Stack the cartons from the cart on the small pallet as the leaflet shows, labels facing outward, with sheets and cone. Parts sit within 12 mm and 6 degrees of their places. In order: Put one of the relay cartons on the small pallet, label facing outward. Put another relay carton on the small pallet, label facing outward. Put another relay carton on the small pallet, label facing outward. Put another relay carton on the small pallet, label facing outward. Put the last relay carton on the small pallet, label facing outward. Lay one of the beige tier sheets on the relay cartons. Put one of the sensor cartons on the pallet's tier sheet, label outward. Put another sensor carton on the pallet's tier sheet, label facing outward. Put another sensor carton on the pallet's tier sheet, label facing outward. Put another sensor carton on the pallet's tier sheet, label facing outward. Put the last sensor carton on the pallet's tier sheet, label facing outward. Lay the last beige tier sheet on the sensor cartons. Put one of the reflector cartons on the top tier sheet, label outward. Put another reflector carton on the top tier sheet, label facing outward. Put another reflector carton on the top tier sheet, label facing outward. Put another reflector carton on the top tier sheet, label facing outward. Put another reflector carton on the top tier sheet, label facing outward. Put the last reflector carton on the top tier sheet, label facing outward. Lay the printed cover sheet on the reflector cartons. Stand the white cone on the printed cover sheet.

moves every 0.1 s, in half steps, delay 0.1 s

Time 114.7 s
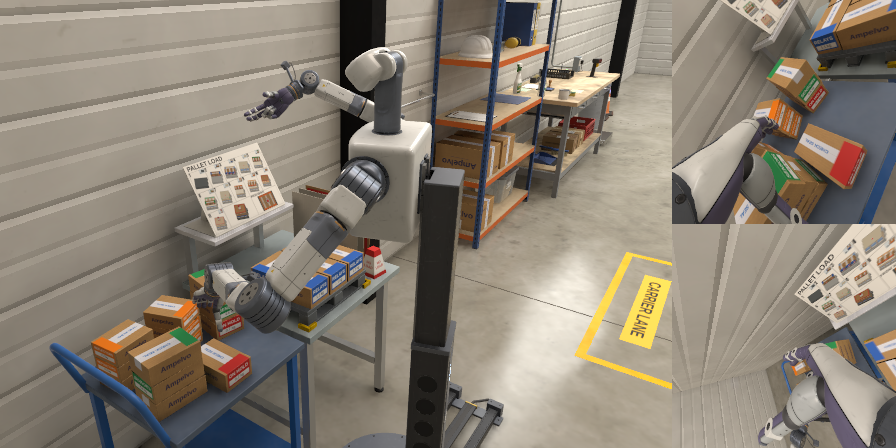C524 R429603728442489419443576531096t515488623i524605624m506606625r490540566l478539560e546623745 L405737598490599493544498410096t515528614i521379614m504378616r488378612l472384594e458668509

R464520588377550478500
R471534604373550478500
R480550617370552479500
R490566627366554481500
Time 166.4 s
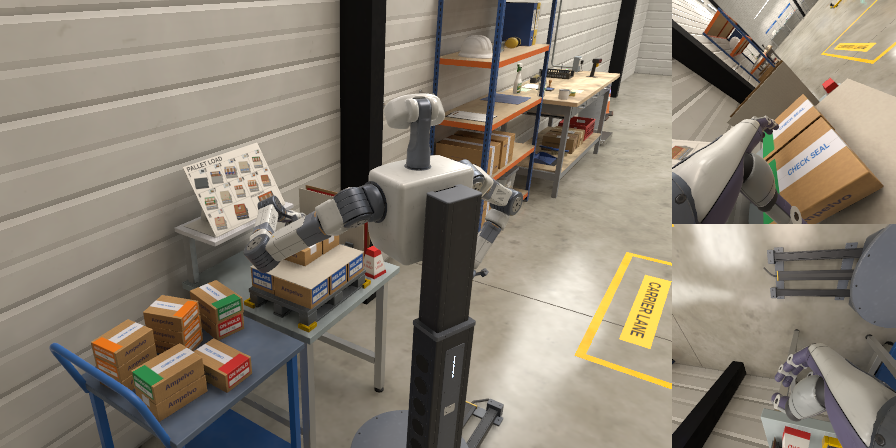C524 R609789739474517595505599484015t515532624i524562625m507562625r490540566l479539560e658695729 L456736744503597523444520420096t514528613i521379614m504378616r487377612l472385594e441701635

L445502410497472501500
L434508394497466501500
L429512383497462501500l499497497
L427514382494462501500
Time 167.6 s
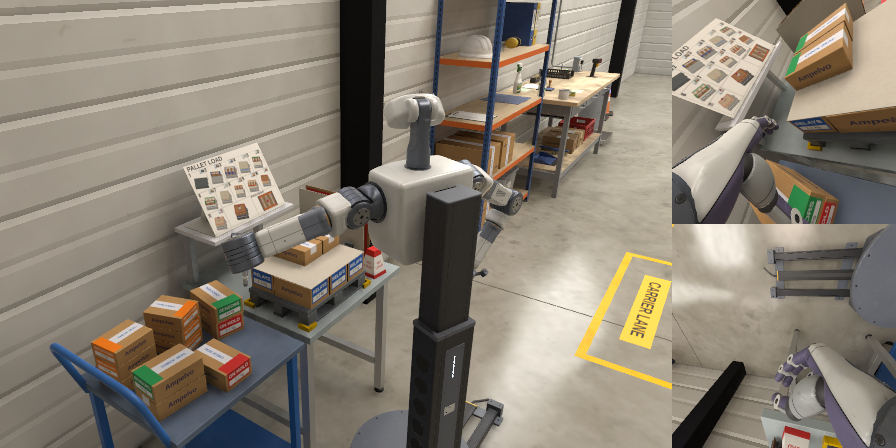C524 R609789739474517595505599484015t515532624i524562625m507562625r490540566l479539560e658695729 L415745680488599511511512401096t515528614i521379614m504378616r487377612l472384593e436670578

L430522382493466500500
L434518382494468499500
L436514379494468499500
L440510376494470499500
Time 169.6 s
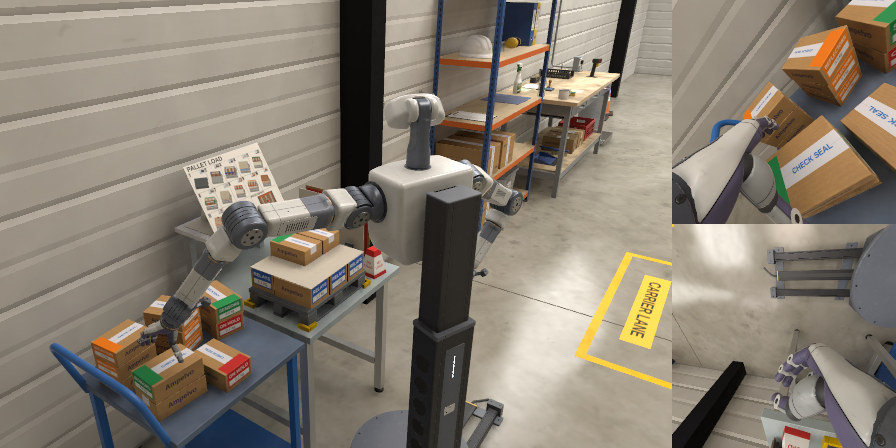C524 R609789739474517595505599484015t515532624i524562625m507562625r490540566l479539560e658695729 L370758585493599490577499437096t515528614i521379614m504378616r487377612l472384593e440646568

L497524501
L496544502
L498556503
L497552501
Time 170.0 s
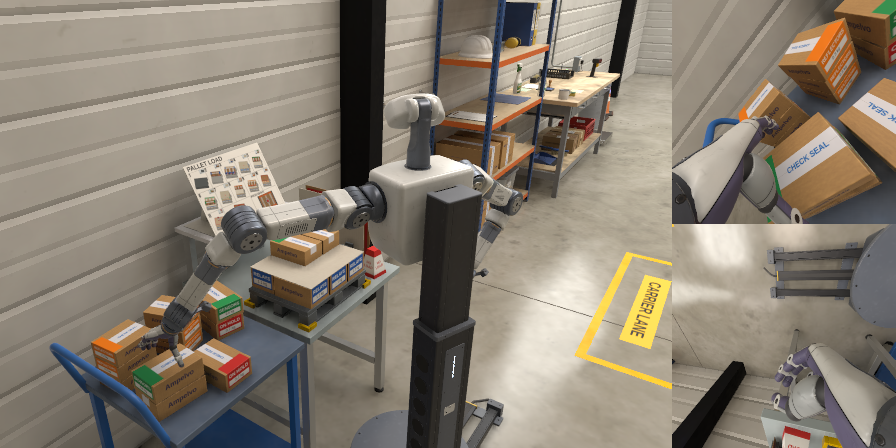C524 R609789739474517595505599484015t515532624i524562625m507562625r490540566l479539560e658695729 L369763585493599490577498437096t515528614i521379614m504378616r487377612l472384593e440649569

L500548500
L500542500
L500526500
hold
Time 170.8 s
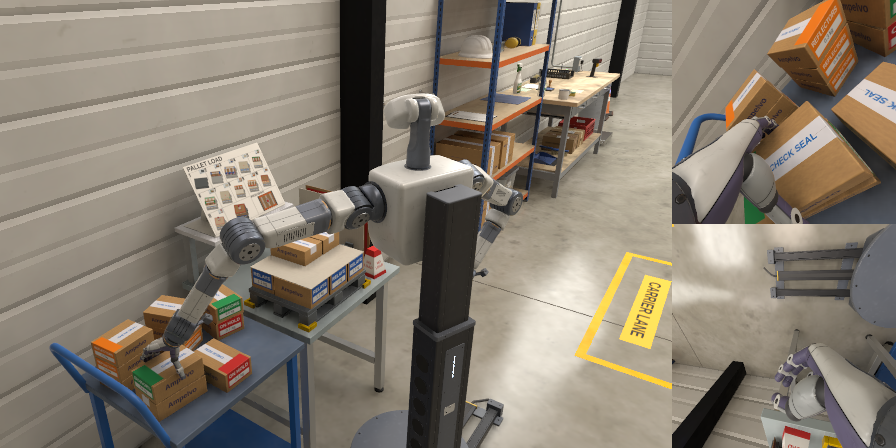C524 R609789739474517595505599484015t515532624i524562625m507562625r490540566l479539560e658695729 L369773585493599490577498437096t515527615i521381616m504381617r487380614l472388596e437659572

Lt500496502i500503502m500504503r500505503l499509506
Lt500500501i500503502m500504503r500505503
Lt500503498i500504503m500505503r500505503
Li500498499m500505503r500504503l500505502
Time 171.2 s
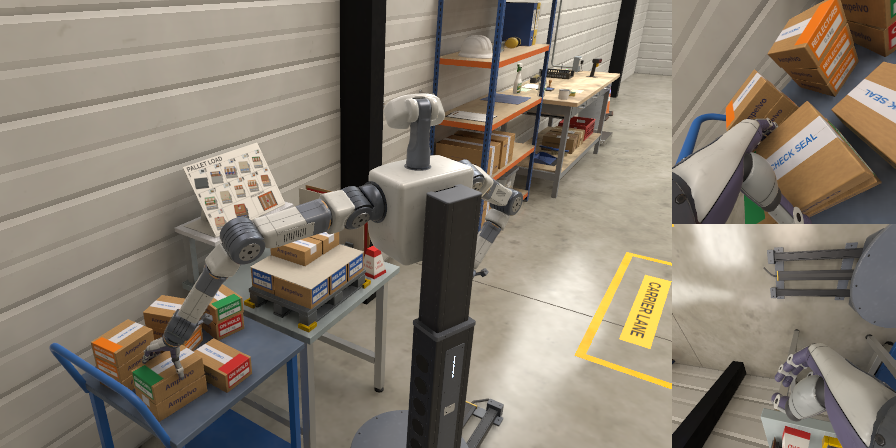C524 R609789739474517595505599484015t515532624i524562625m507562625r490540566l479539560e658695729 L369773585493599490577499437096t515523617i521385619m504386621r487387618l472398603e437659572

Lm500505503r500504503l500505502
Lm500505503r500505502l500505502
Lm500505502r500506502l500506503
L503504499499500497500t500495502i500503501m500502500r500501500l499493496
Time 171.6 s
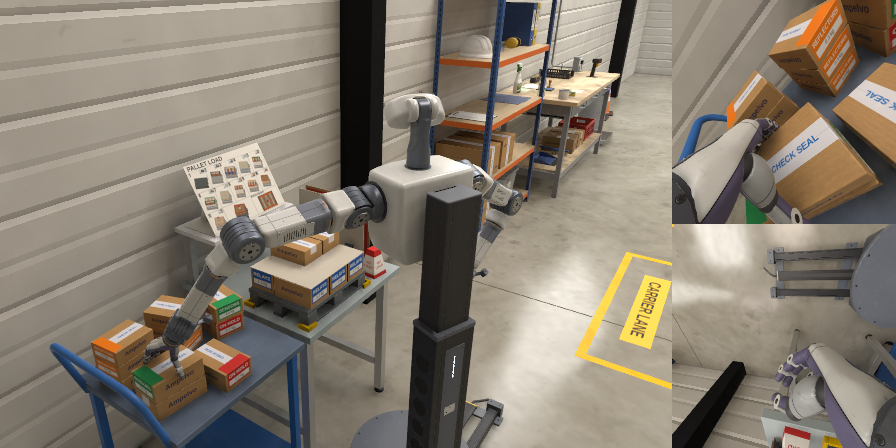C524 R609789739474517595505599484015t515532624i524562625m507562625r490540566l479539560e658695729 L369772585493599490577499436096t515526615i521383617m504391625r487392621l472403606e437659572

Lt500483507i500510504m500505500r500502501l500491495
Lt501471509i499516505m500509500r500504501
Lt501471508i499516505m500512501r501507502l500496498
Lt501474506i499515505m500516502r501510502l499497499
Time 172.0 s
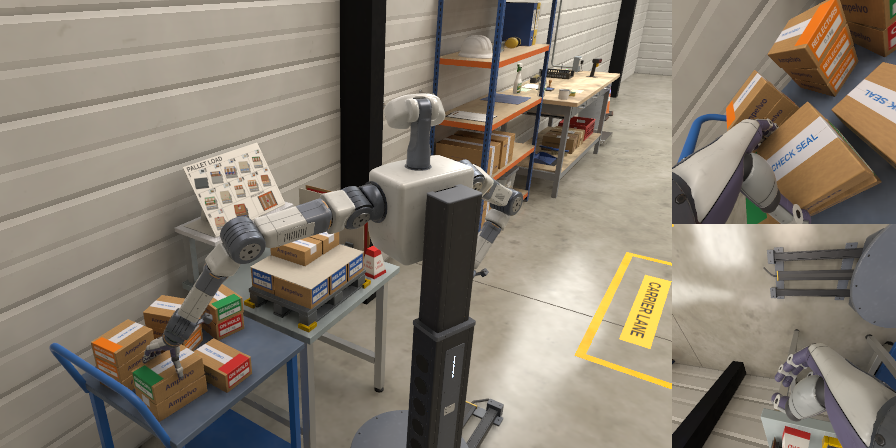C524 R609789739474517595505599484015t515532624i524562625m507562625r490540566l479539560e658695729 L369772585494599489577498436096t515516620i521389620m504391624r487391621l473398603e437658572

Lm500517502
Lt501477504
hold
hold
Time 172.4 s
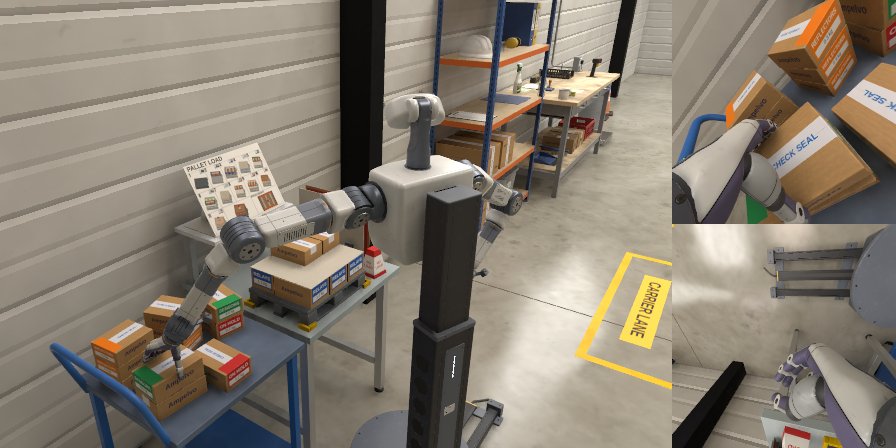C524 R609789739474517595505599484015t515532624i524562625m507562625r490540566l479539560e658695729 L369772585494599489577498436096t515516621i521389620m504391624r487391621l472397603e437658572

L499488502
L497468501502502501500t500478503i500515504
L488452500501508503500
L485444498501518503500t494479503m501518502
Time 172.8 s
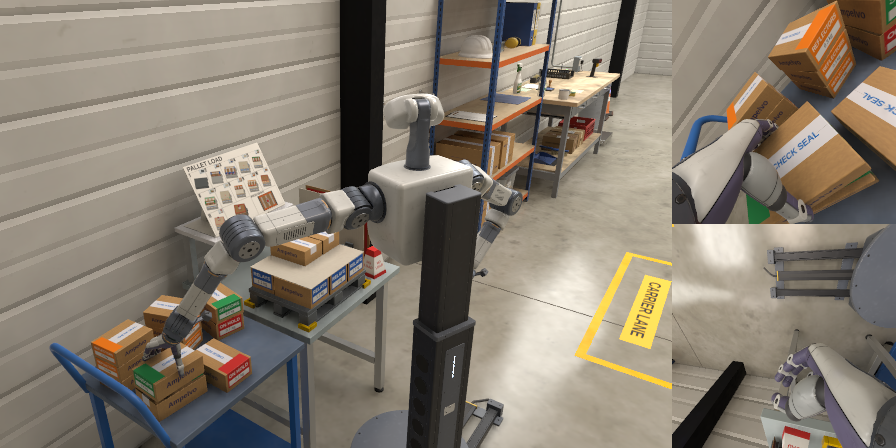C524 R608789739474517595505599484015t515532624i524562625m507562625r490540566l479539560e658695729 L369769585494599490576498435096t520514622i521388620m504390624r487391621l472397603e438656571

L489442503502530501500
L498444508500540500500t492481502
L514442523500552500500t491481502
L531440540500560500500
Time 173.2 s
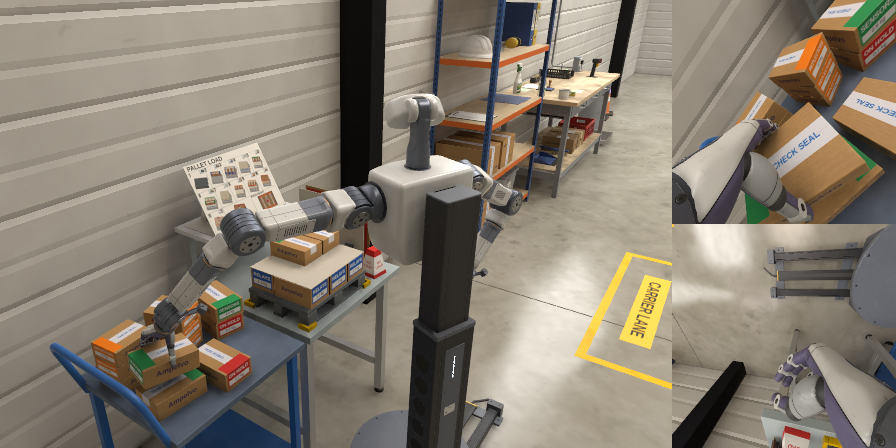C524 R608789739474517595505599484015t515532624i524562625m507562625r490540566l479539560e658695729 L367759586491599491560498420096t519514622i521388620m504390624r487391620l472397603e439651570

L547430562500564500500t490482502i501516505m502519502r502511503
L551424581500564500500
L546420597500560500500
L539424608501558498500t492482502m501520502r501513503
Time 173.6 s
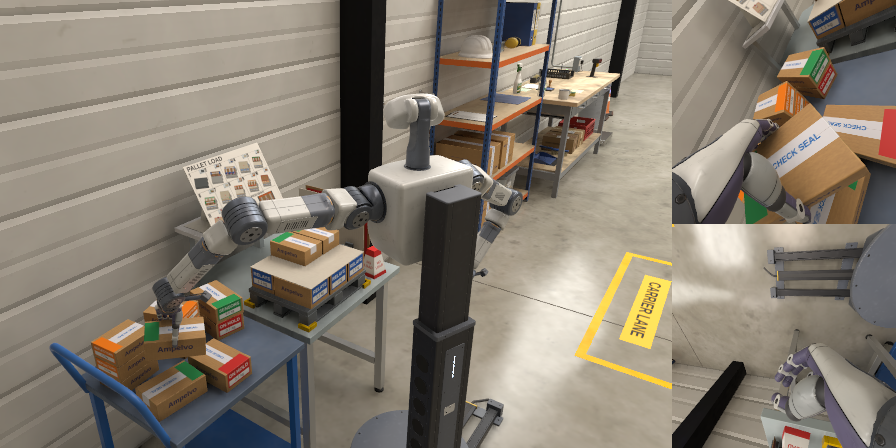C524 R608789739474517595505599484015t515532624i524562625m507562625r490540566l479539560e658695729 L376746599488599495521498402096t516515622i522388620m504390624r488390620l472397603e441643568

L532434616501552498500
L530448624501548498500
L531464629503542499500t494482502i499515504
L535480634503538499500
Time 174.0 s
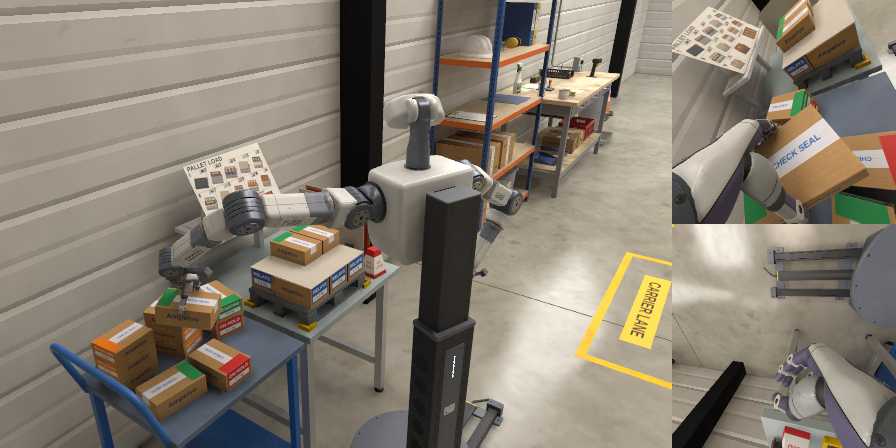C524 R608789739474517595505599484015t515532624i524562625m507562625r490540566l479539560e658695729 L382735622488599499486497401096t515515621i522389620m505390624r488390620l472397603e441638570

L539494632502532501500
L543502632503528499500t496482502m501520502r500514504
L550502629503524499500
L557498624502520501500
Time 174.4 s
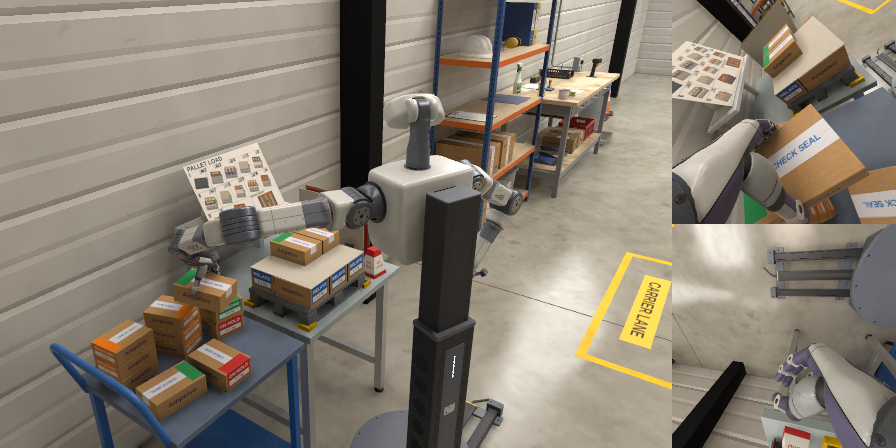C524 R608789739474517595505599484015t515532624i524562625m507562625r490540566l479539560e658695729 L390735648489599502465498406096t515515622i522389620m504390625r487391621l472397603e437649574

L564492621502518501500i499515504r501515504
L570488618502514501500
L575484614502512501500
L581484613502512501500r501516504
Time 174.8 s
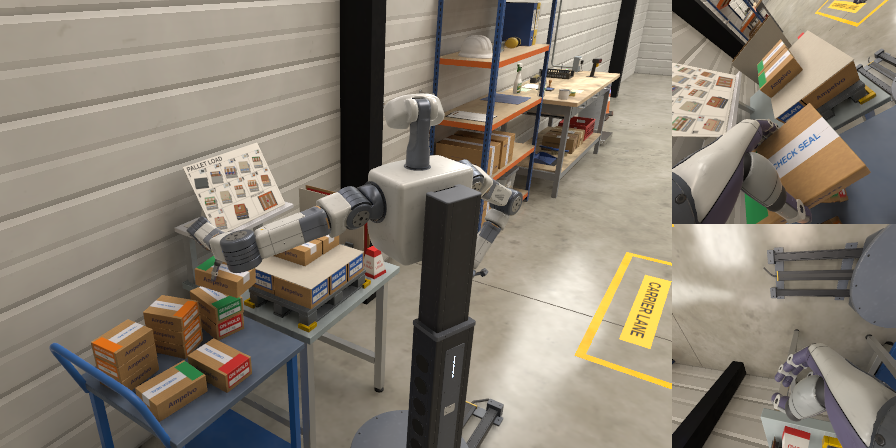C524 R608789739474517595505599484015t515532624i524562625m507562625r490540566l479539560e658695729 L403734672489599504454498411096t517515622i521389620m504391625r487391621l472397603e435670579

L580480610502510501500
L583480610500510500500
L582478607500510500500
L582480607501510498500
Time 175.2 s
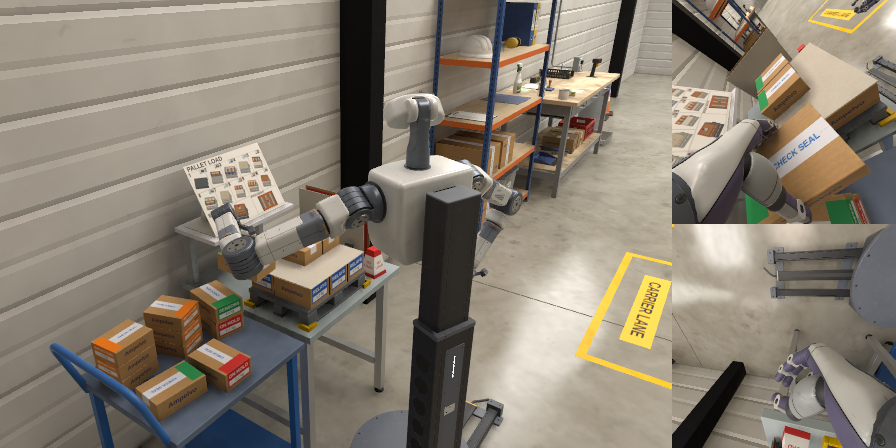C524 R608789739474517595505599484015t515532624i524562625m507562625r490540566l479539560e658695729 L418731693489599504448498415096t517515622i521389620m504391625r487391621l472397603e433682593

L576480598503508499500
L569480587502506501500
L555482567502504501500
L543486548500504500500
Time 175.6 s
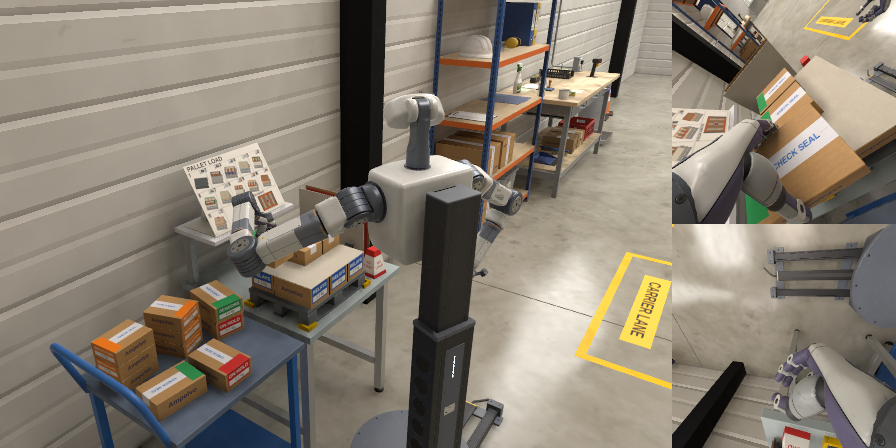C524 R608789739474517595505599484015t515532624i524562625m507562625r490540566l479539560e658695729 L433728712489599505444498417096t517515622i521389620m504391625r487391621l472397603e433690610

L524492526
hold
Lt493481502i500514504r502516503
hold
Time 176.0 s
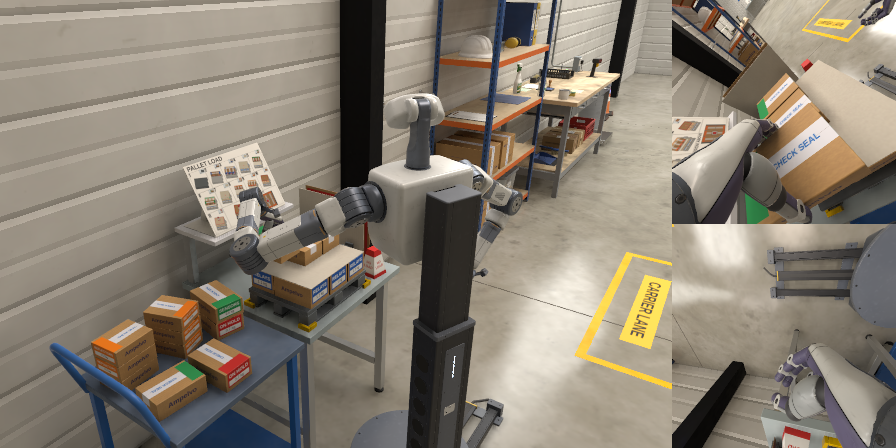C524 R608789739474517595505599484015t515532624i524562625m507562625r490540566l479539560e658695729 L437728717489599505443498418096t517515622i521389620m504391625r487391621l472397603e433692617

hold
L501516498
L500536500499502497500
L500556500498504496500
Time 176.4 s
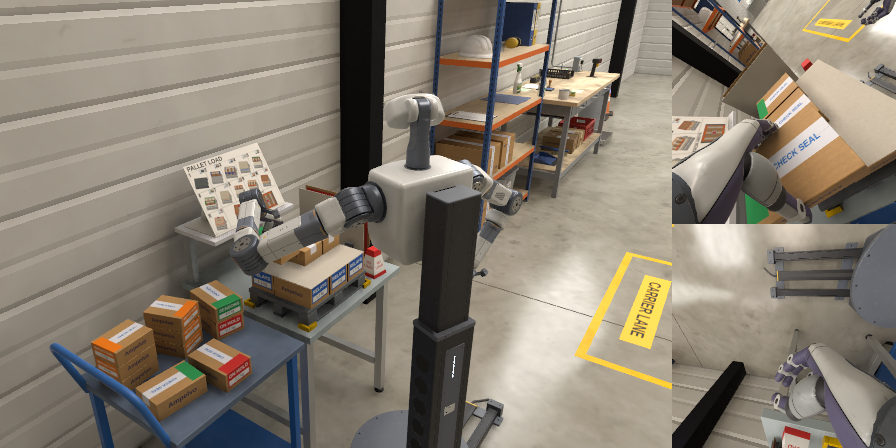C524 R609789739474517595505599484015t515532624i524562625m507562625r490540566l479539560e658695729 L437730717489599505442498418096t517515622i522389620m504391625r488391621l472397603e434692617

L501558503
L502556501498504499500
L503546499
L501534498
